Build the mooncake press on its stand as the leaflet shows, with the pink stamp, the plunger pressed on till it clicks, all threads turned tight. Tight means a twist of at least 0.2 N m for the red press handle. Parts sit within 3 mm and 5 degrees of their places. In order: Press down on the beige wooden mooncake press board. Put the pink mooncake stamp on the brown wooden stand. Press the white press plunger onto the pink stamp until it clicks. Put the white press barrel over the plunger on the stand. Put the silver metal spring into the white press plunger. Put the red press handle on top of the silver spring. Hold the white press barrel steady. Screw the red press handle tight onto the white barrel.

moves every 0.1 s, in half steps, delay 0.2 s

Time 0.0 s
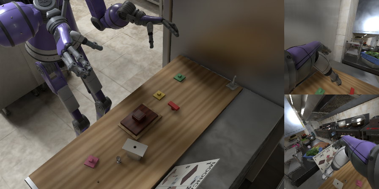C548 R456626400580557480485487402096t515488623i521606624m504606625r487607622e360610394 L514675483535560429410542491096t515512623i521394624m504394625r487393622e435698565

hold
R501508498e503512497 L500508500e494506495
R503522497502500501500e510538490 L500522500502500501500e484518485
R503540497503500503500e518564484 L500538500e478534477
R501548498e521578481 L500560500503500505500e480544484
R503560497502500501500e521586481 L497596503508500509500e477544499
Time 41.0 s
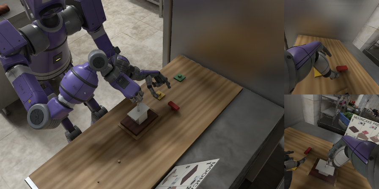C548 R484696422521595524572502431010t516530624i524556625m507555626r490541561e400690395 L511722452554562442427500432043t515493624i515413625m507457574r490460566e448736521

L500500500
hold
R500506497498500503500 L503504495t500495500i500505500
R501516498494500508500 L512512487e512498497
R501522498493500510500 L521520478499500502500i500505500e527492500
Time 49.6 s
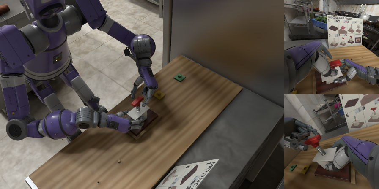C548 R481727420561547564572500431045t516516624i524575625m507575625r490542556e361724408 L485704423456579456430501571033t516487624i515421625m507457569r490458561e486712523

L502498494520506482500
L503498495515506486500m500500501
hold
hold
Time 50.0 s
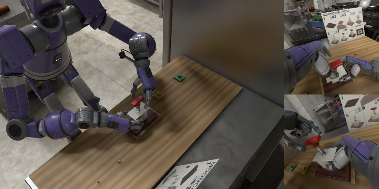C548 R481727420561547564572500431045t516515624i524575625m507575625r490542556e361724408 L486704423467590471434500575041t515492624i515415625m506456574r490460566e490705516

hold
L514500500506500492500
L529500501510500485500
L541498495514500483500
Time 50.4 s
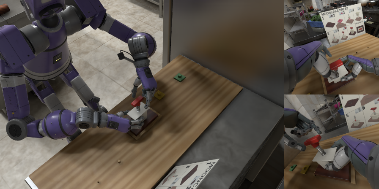C548 R481727420561547564572500431045t516516624i524575625m507575625r490542556e361724408 L487704423469592474435500576041t515492624i515415625m506457574r490460566e491704515

L545498485513500485500
L538498468511500488500
L525500454507500490500t499497500
L507500446t500496501
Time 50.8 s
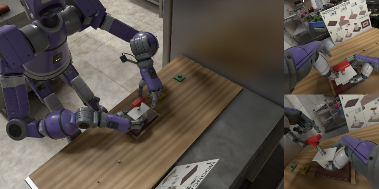C548 R481727420561547564572500431045t516516624i524576626m507575625r490542556e361724408 L494704422480596483435500576043t516494624i515415625m506457574r490460566e493699512

L486500448
R500506503t500537489r500501500 L469500458t502495501
L454502472e491498471
L449502493t504497500
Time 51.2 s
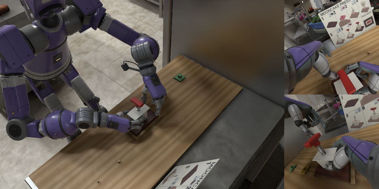C548 R481727419561547564572500431045t516516624i524576626m507575625r490542556e361724408 L497704412484598486436500576043t513493624i515415625m506457574r490460566e492696502

L447500512
L458500531t504502500
L471502543t502504500
L493502551503500500500t501505500
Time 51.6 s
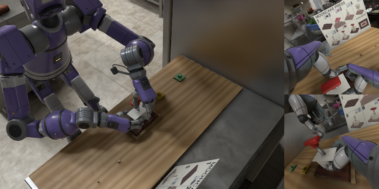C548 R481727420561546564572500431045t515516624i524575626m507576625r490543556e361724408 L486704409484598486435500576036t515487625i515415625m506457574r490460566e490697498

L510502551t499506499
R500506500 L531502542t498506499
L545502530t497505499
L553500511t496503500
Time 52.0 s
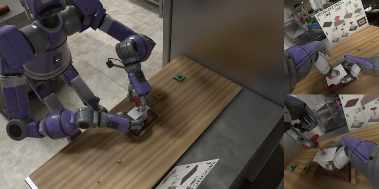C548 R481727420561547564572500431045t515516624i524576626m507576625r490543556e361724408 L484704419485598486435500576039t519489625i515415625m506457574r490460566e491699505

L553500491t495501500
L545500471
L530500458t496496500
L512500449t498495500
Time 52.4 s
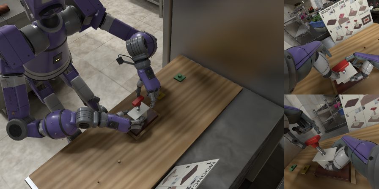C548 R481727420561547564572500431045t515516624i524576626m507576625r490543556e361724409 L494704422484598487435500576046t516497624i515415625m506457574r490460566e493698510

L494500447t500494501
L474500454t502493501
L457500467t503494501
L449502486t504496500
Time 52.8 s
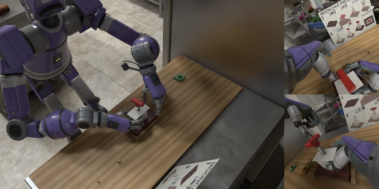C548 R481727420561547564572500431045t515516624i524576626m507576625r490543556e361724408 L497704413484598487436499576044t511495624i515415625m506457574r490460566e492696502

L448502504t505498500e494508498
L453502525t506501500e500510514
L465502542t504504500
L486502551t503505500
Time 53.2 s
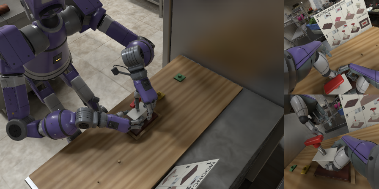C548 R481727420561546564572500431045t515516624i524575626m507576625r490543556e361724408 L487704409484598487436500576036t513486624i515415625m506457574r490460566e490697498

L504500552t501506500
L525502547t498506500
L539502535t497506500
L550502516t496504500
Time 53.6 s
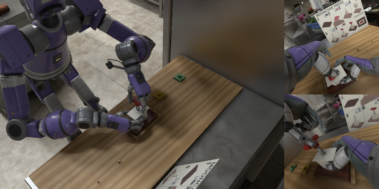C548 R481727420561546564572500431045t515516624i524576626m507576625r490543556e361724409 L484704419484598487435500576038t519489624i515415625m506457574r490460566e491699505

L554500497t495502500
L549500476
L540500462t496497500
L518500451t498495500
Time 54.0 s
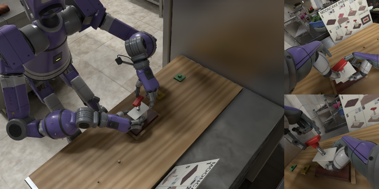C548 R481727420561547564572500431045t515516624i524576626m507576625r490543556e361724409 L493704423484598487435500576045t517496624i515415625m506457574r490460566e493698510

L498500447t500494500
L478500452t502494500
L462500463t504494500
L452502481t505496500
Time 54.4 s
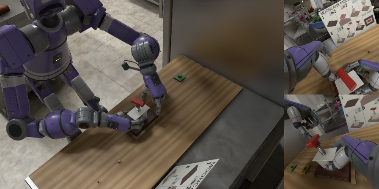C548 R481727420561547564572500431045t515516624i524576626m507576625r490543556e361724409 L497704413484598487436499576045t512495624i515415625m506457574r490460566e492696503

L447502499
L452502519t506501501
L460502535e504512522
L481500548t502504500
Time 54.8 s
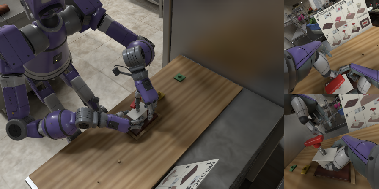C548 R481727420561546564572500431045t515516624i524575626m507576625r490543556e361724408 L488704409484598487435500576037t515487624i515415625m506457574r490460566e490697498

L499502553t500505500
L518502550t498506500
L535500540t497505500
L546500521t496504500
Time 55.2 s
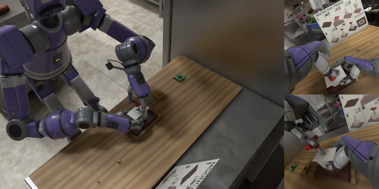C548 R481727420561546564572500431045t515516624i524576626m507576625r490543556e361724408 L483704418484598487435500576038t520489624i515415625m506457574r490460566e491699504

L555500502
L550500482t496500500
L542500466t496498500
L524502453t497496500
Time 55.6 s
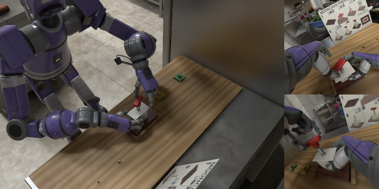C548 R481727420561547564572500431045t515516624i524576626m507576625r490543556e361724409 L492705423484598487435500576045t519496625i515415625m506457574r490460566e493699510

Rt499537489i499480495 L506502447t499494500
L484500450t501494500
L467500457t503494500
L454500475t504495500
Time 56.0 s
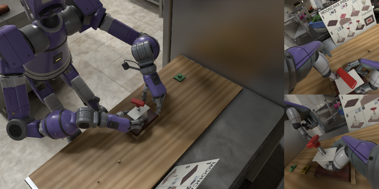C548 R481727420561547564572500431045t515516624i524576626m507576625r490543556e361724408 L498705414484598487436499576045t513496624i515415625m506457574r490460566e492697504

L447500494t505497500
L450502516
Rt501537489i498482496m498481494 L458502531t504502500
L473502545e507510535
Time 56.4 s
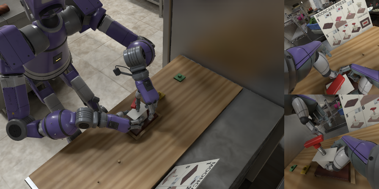C548 R481727420561546564572500431045t515515624i525575625m507576625r490543556e361724408 L489704409484598487436500576037t515488624i515415625m506457574r490460566e490697498

L493502551t501504500
L516502550
L530502541t498505500
L533502523t497504500
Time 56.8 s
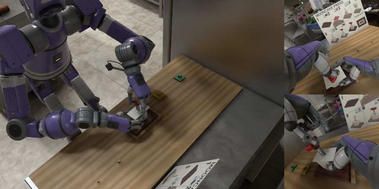C548 R481727420561546564572500431045t515515624i525575625m507576625r490543556e361724409 L483705417485598486435500576037t520487624i515415625m506457574r490460566e490699503

L524500507t496503500
L503500502t496502500
L482500504t496500500
L475500504t497499500
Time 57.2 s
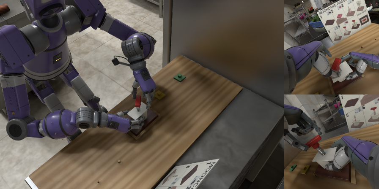C548 R481727420561547564572500431045t515516624i525575625m506576625r490543556e361724409 L488705422484598487435500576042t520493624i515415625m506457574r490460566e492700510

L479498502
L488498499t499499500
hold
hold
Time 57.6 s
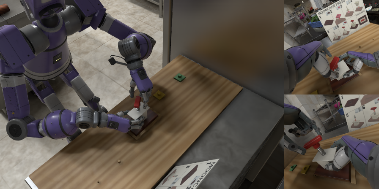C548 R481727420561547564572500431045t515516624i525575625m506576625r490543556e361724408 L485705423484598487435500576042t515493624i515415625m506457574r490460566e492700509

hold
Lt500494500i500506500
Lt500489500i500511500
Lt500488500i500512500
Lt500490500i500511500
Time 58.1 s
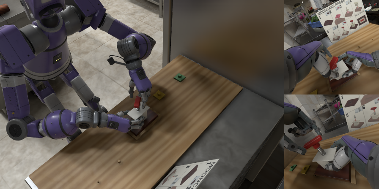C548 R481727420561547564572500431045t515516624i525575625m506576625r490543556e361724408 L484704423484598487435500576037t515489624i515418625m506457574r490460566e492700509

Lt500492500i500505500
Lt500499500i500504500
Lt500498500
Lt501495499i501508498
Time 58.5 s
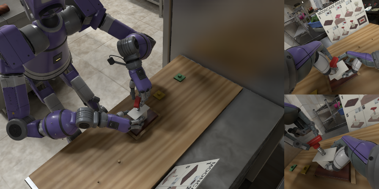C548 R481727420561547564572500431045t515516624i525575625m506576625r490543556e361724408 L484704423484598487435500576019t515477624i515429625m506457574r490460566e492700509

Lt502480495i503521494m500500497r500500498
Rt502537489i497481496 Lt503474492i504527491r500500497
Lt501477492i503522492m500500497r500500497
Lt500479494i502520493m500500497r500500497
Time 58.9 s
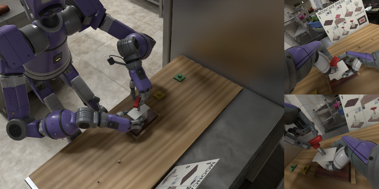C548 R481727420561547564572500431045t515516624i525575625m506576625r490543556e361724408 L484705423484598487435500576013t516474624i516435624m506457572r490460565e492700509

L500498500t500485496i502515496m500500497r500500497
Lt500490498i502510498m500500497r500500497
Lt500493499i501507499m500500497r500499497
Lt499496499i500505499m500500497r500499497
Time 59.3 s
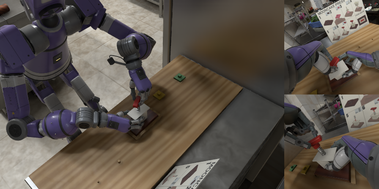C548 R481727420561547564572500431045t515516624i524575626m506576625r490543556e361724409 L484704423484598487435500576012t516473624i516435625m506457569r490460561e492700509

L498500499500508500500t499497499i500503499
L500500497500520500500t499499499i500502499m500499499r500499500
L501500498499530502500t499499500i500501500m500499501r500500502
L503500500499536502500t498500500i500501500m500500503r500500503
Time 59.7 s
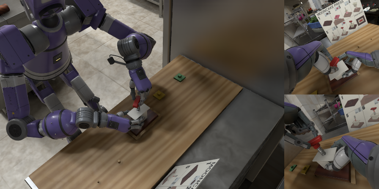C548 R481727420561547564572500431045t515516624i524576626m506576625r490543556e361724409 L484704423484598487438500579014t516474624i515434625m506457565r490459557e492700509

L501500498500538500500m500500504r500501503
L501502498500538500500t497500500m500500504r500501503
L501502498500538500500i501502500
L501502498500538500500m500500502r500500502
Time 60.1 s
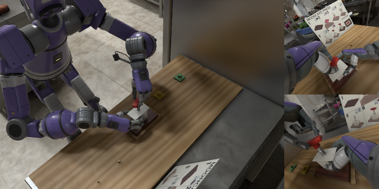C548 R481727420561547564572500431045t515516624i524576626m506575625r490543556e361724409 L484704423481598492460500592016t517476624i515432625m506456568r490459561e493699511

L498502499500538500500i501502500m500500502
L498502499500540500500r500500502
L500502497500540500500m500500502
L500502497500538500500
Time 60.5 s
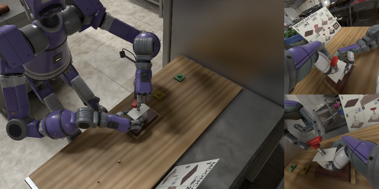C548 R481727420562547564572500431045t515516624i524575626m506575625r490543556e361724409 L484704423480598497486500599018t519477625i514431626m507457571r490459563e493698511

L498502499502536501500
L500502500502532501500
L498502499500526500500t494499499
L498502499500522500500
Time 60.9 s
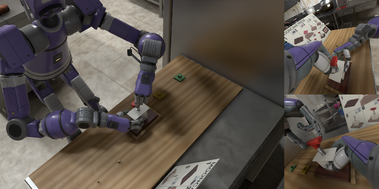C548 R481727420562547564572500431045t516515624i524575626m506575625r490543556e361724409 L484704423480598503512500599018t521477625i514431626m507457572r490460564e494696508

L498502499500516500500
Rt500537489i498481495 Lt491498500i501504499
Lt491496500i501505499m500500499r500500499
L499502502502504501500t491494499i501507498m500500498r500500498
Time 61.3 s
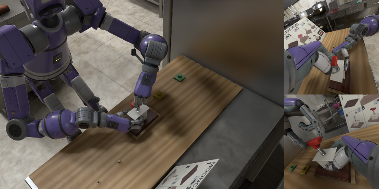C548 R481727420562547563572500431045t516515624i524575626m506575625r490543556e361724409 L484704422480598505524500597019t524478624i514430626m507457572r490460564e494695506

Lt491493498m500500497r500500497
Lt491494499i501506499m500500497r500500497
R502504501t499520497i499491499m500491498 L497500500500496500500t492497499i501504499r500500499
R502502501t500501500i500500501m500499500 L497500500500486500500t491506500i501495500m500500502r500500502
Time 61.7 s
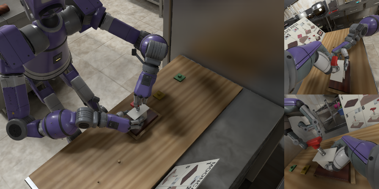C548 R481727420562547563572500430045t516515624i524575625m506575625r490543556e361724409 L484705423480598505525500597018t525476624i514430625m507457570r490459562e494695506

Rt500499500i500501500m500501500 L499500502500482500500t491515500i501485500m499499503r500500504
R500500503t500499500i500502500m500502500 L499500502500486500500t492517500i501482500m499499504r500500504
R500496503t500499500m500502500 L502492501500490500500t495515500i500485500m500500504r500500503
R500496500t500498500i500502500m500502500 L503482500t499506500i500494500
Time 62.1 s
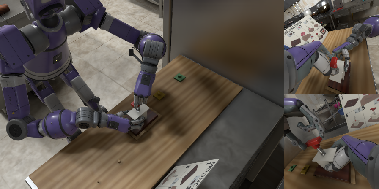C548 R481727420561547564572500431049t516512625i524576626m506576625r490543556e361724409 L484705423480598503515500599033t517486625i515420625m506456571r490460564e494696507

R496494495t500494500i500508500m500508500r500498504 L503466502500496503500i500499500
R489490487t500491500i500513500m500513500r500499505 L505452506500492510500
R477478476t499487500i500516500m500516500r500499505 L516448519501484516500i500501500
R464468462i500512500m500512500r500499505 L530456537500478520500
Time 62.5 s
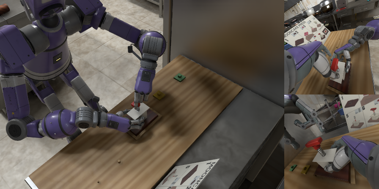C548 R481726419561547564572500431059t516508625i524582626m506582625r490542558e361724408 L484699423478597502510500599046t515495625i515411625m506456575r490460566e494694507

R453454449r500499504 L546468555499478522500
R445442443r500499504 L556484570500480520500
R448440446 L558496571501484516500
R457446454 L547502561500488510500
